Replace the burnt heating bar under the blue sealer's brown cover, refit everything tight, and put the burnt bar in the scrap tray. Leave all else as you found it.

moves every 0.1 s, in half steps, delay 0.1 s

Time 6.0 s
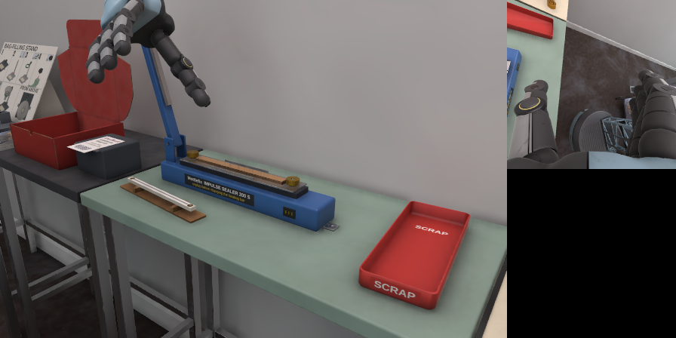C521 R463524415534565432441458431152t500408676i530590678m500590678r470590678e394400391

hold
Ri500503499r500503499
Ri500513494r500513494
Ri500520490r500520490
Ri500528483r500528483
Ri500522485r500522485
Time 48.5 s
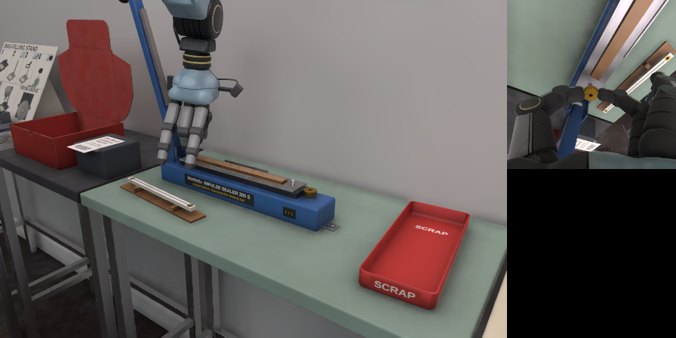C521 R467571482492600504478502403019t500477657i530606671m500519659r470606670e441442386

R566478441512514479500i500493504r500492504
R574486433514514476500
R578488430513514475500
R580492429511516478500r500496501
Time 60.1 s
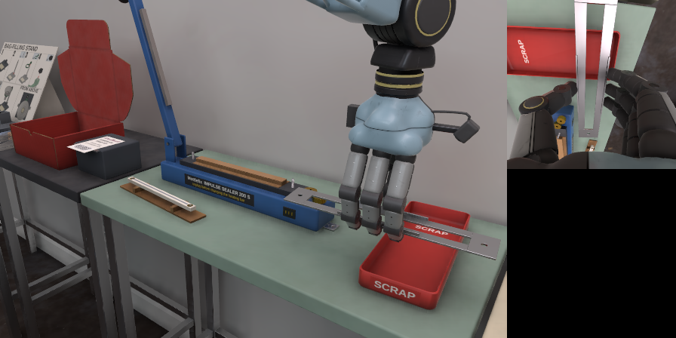C521 R548570390501600503443503418047t500463676i530534678m500534678r470534678e443466348

R507534493494500501500
R501516498
hold
hold
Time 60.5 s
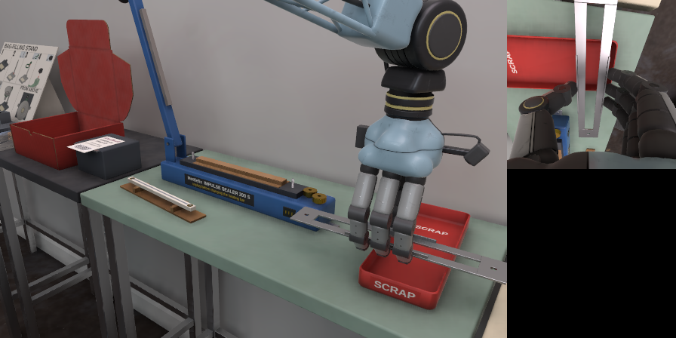C521 R550576388500600500443500418047t500463676i530534678m500534678r470534678e446472351

hold
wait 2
R504506481
R506516460
R509524450500498500500
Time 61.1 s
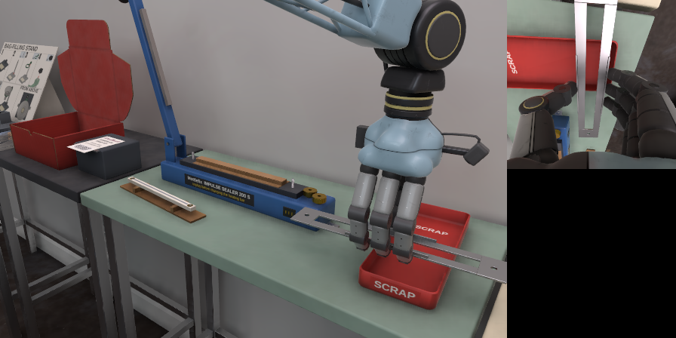C521 R551577386500600500443500418047t500463676i530534678m500534678r470534678e446474350

R507528456
R504528473
R501526488
R500516500
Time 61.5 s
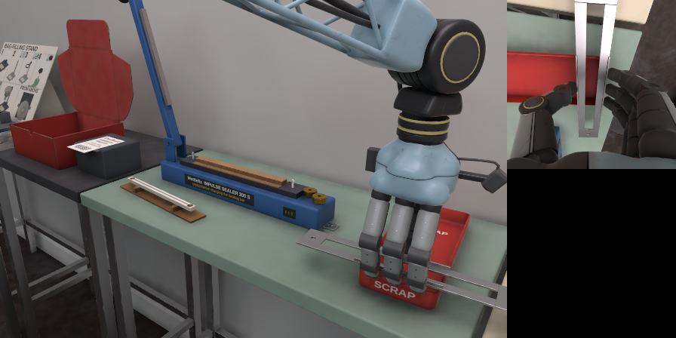C521 R552582378500600500444500417047t500463676i530534678m500534678r470534678e446477348

hold
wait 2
R500500500t500512497i500494499m500493498r500494499
Rt500502502i500505501m500502502r500505501
Rt500481506i500535504m500517504r500540503
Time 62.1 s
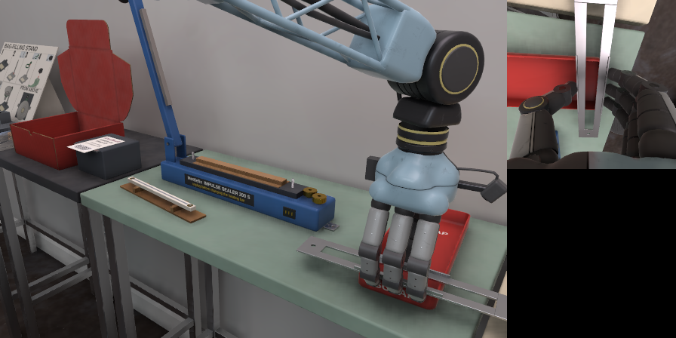C521 R552585378500600500444500417047t500463676i530534678m500534678r470534678e446479348

Rt500457504i500573491m500541503r500564495
Rt500448499i500574484m500547499r500572484
Rt500461495i500550481r500549481
Rt500478494i500519488m500521496r500525486
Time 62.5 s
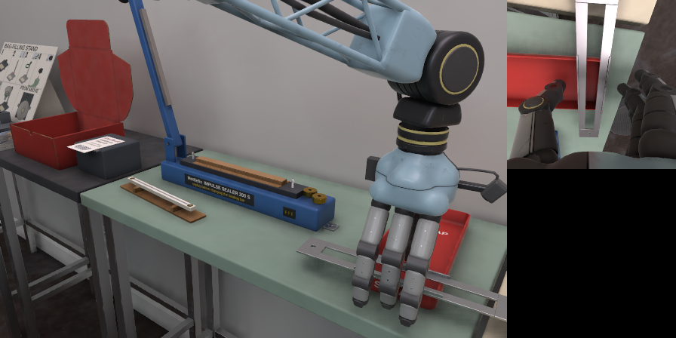C521 R552585378500600500444500417115t500430682i530597675m500569683r470592677e446479348

Ri500508494m500511497r500515489
Rt500495498i500505496m500506498r500510492
R499496502t500498499i500510491m500500499r500507494
R499482502t500503499i500508493m500495500
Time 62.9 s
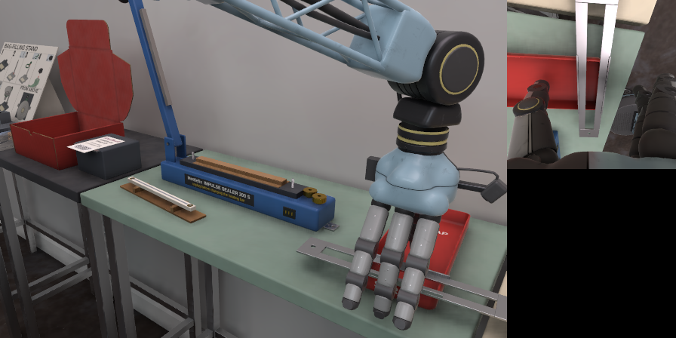C521 R552585378500600500444500417152t500409677i530618663m500590678r470623659e446479348

R500464500t500507500m500492500
R500454500t500510500m500490500
R497450505501500498500t500510499m500490499
R486448517502500494500t500509499m500489499
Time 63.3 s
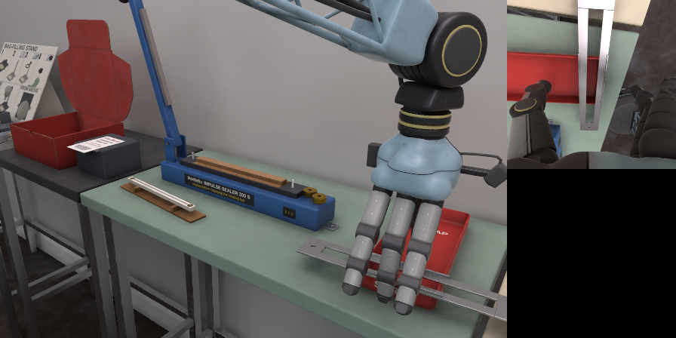C521 R552577378500600500444500417139t500417677i530622659m500580678r470624657e445474348

R476442530500502490500t500507499m500489499
R462452547499502484500t500506500m500489500
R452466564501502478500t500506500m500490501
R444482573500502476500t500507500m500489501
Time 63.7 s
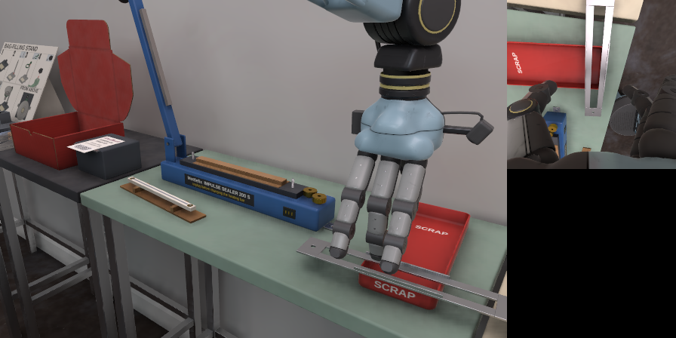C521 R548568384507600500443504418119t500425676i530622659m500568678r470624657e440462345

R441486576501502474500t500508500m500489500
R440492578501502474500t500509500m500489500
R440492578502502477500t500509500m500489500
R440494578501502481500t500509500m500489496
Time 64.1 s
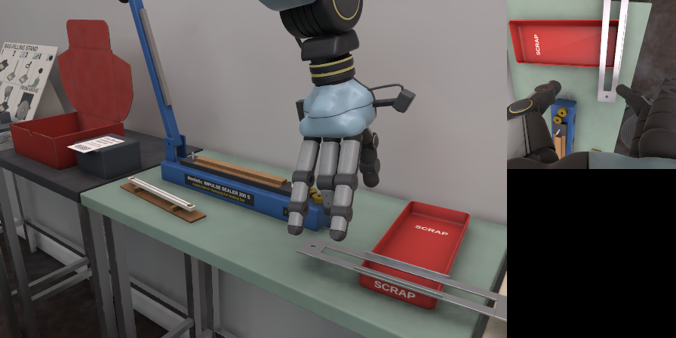C521 R535565402528596499444516419096t500434676i530622659m500553678r470624657e430439348

R444496580500502486500t500509500m500488490
R443498577501502491500t500509500m500488486
R443498577t500509500m500490486
R445500578502500501500t500509499m500490491
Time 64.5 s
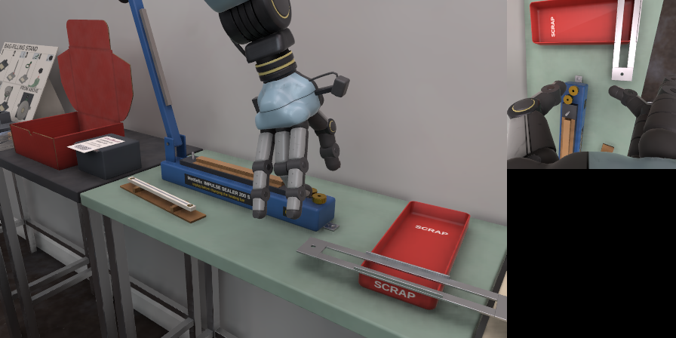C521 R524564416537593500445522420073t500443676i530622659m500539669r470624657e427430357

R446502580502502504500t500510494m500490496
R446504580499502509500t500511489m500491499
R446504580495502514500t500511485
R446504580495502518500t500510486m500496499
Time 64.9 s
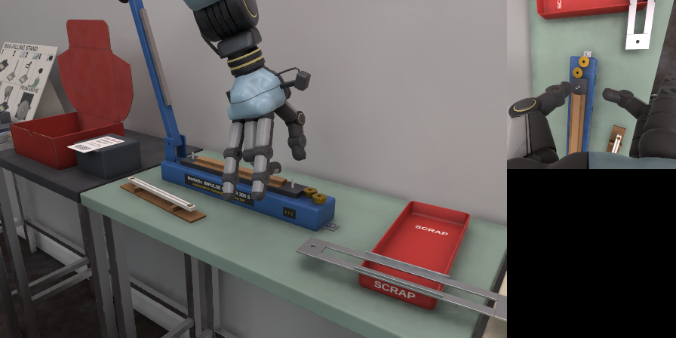C521 R513564433535594500443521421049t500455671i530622659m500527660r470624657e427426367

R446506580495502521500t500510491m500498500
R449508576495502521500t500508496
R451512573495502518500t500507499
R456516567494502515500t500505501
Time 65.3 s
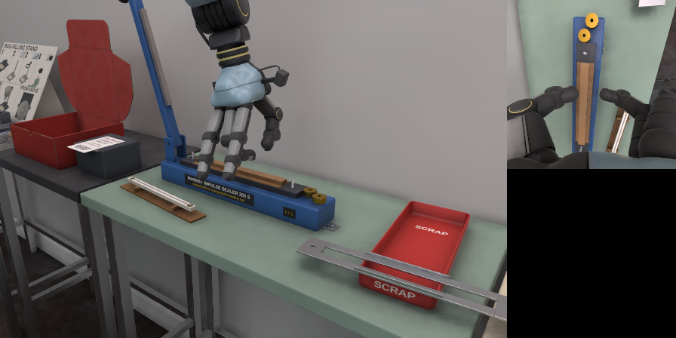C521 R500566451521598495439509421031t500469657i530622659m500523660r470624657e433430379

R462520557495502514500t500502501
R474530540496500512500t500503500i500501499m500496498r500498502
R483532525499500509500t500501500i500502498m500499500r500501500
R492522511
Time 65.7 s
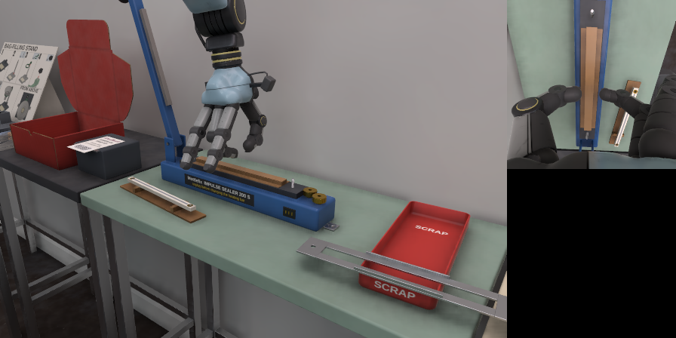C521 R493571461512599491438500421026t500472658i530622659m500522659r470624657e437436386

R498508503t500503499i500501499m500497499r500498502
Rt500502500i500504496m500501500r500499500
hold
Rr500502499
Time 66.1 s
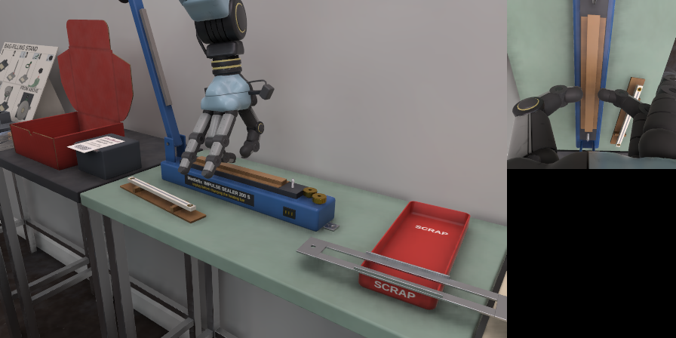C521 R492573462511599492438500421023t500474657i530621660m500521659r470623658e438436387

hold
Ri500505496
hold
Ri500503497
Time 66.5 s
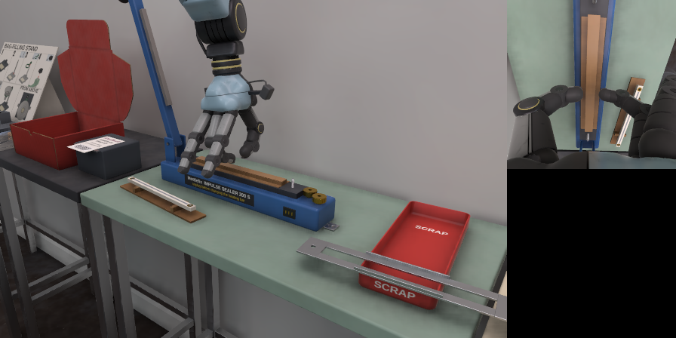C521 R492573462511599492438500421025t500474658i530623658m500522660r470625657e438436387

R500504500
R500512500
R500518500e508514499
R500522500e510516500
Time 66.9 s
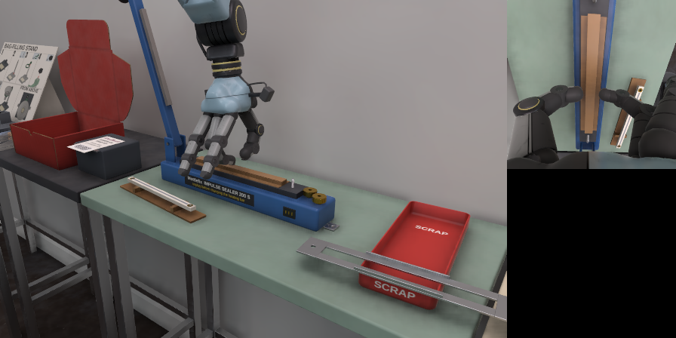C521 R492575462511599492438500421025t500474658i530625656m500522660r470625657e439438387

R498524499e509514501
R499522502
hold
R500504500
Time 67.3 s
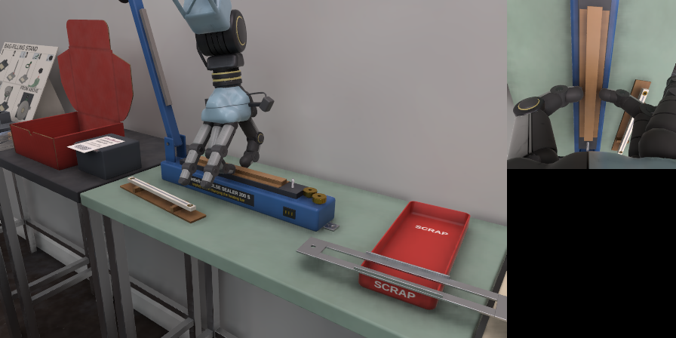C521 R492579462511599492438500421025t500474658i530625656m500522660r470625657e440440387

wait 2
Rt500502500m500499500
Rt500505500m500495500
hold
Rt500504500m500495500
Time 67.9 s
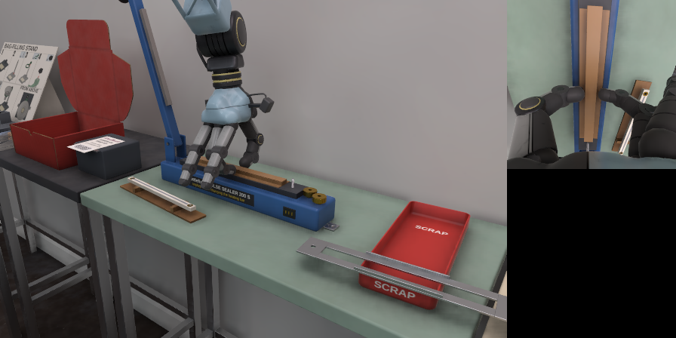C521 R492579462511599492438500421018t500478658i530625656m500519660r470625657e440440387

Rt500503500m500495500
Rt500498500m500499500
Rt500500499i500498502m500497498r500498502
Rt500502498i500493506m500494497r500493506
R500498500t500505497m500493496r500493506
